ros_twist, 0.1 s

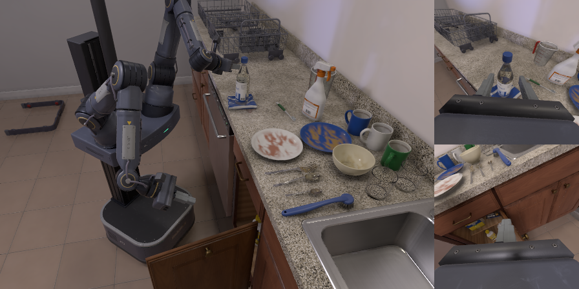R 571 -268 791, 72 49 -50, 44 -87 -21, 0. L 393 299 1025, 10 91 -39, 99 -11 0, 54. Camera 989 -775 1555, -41 66 -62, 85 53 0

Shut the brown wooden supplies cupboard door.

right_twist: {linear: {x: 0.038, y: -0.036, z: -0.108}, angular: {x: -0.41, y: -0.09, z: 0.54}}
right_gripper: {position: 0.000}
left_twist: {linear: {x: 0.000, y: 0.000, z: 0.000}, angular: {x: 0.00, y: 0.00, z: 0.00}}
left_gripper: {position: 0.054}
